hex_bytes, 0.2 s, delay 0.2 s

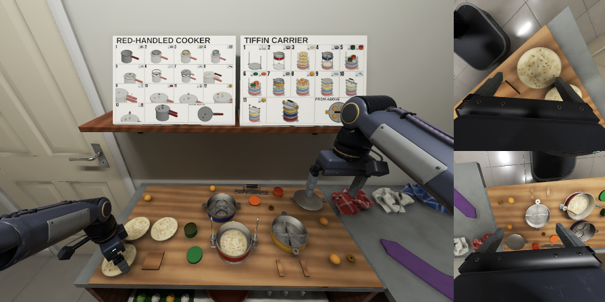R 288 328 329, 0 100 0, -100 0 0, 110. L -362 587 291, 0 100 0, -71 1 70, 110. Base. Head 0 31. Camera 652, 0 51 86, 100 0 0

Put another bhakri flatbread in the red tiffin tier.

80080080080080080000083D829817800800800000800800800800800
